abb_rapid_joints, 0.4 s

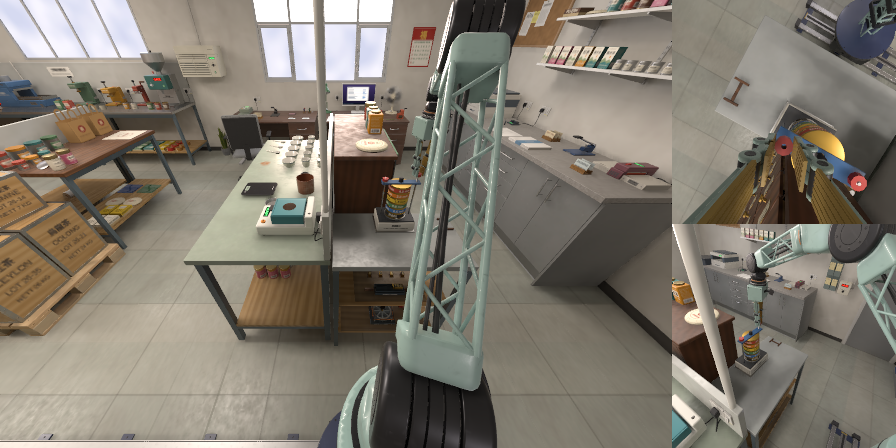R joints 57 46 68 0 66 -38, 547 -793 326, 0 0 -100, 32 95 0, 28. Torso joints 224. Base. Camera 45 155 805, 59 -50 -63, -65 -76 0
MoveAbsJ [56.8,45.9,67.8,-0.2,66.3,-37.9], vmax, fine, tool0;
g_MoveTo 28.2;
Set_torso [223.8];
Set_base [0.0,0.0,0.0];

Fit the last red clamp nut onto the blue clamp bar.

MoveAbsJ [56.8,46.3,68.4,-0.2,65.3,-37.8], vmax, fine, tool0;
g_MoveTo 0.0;
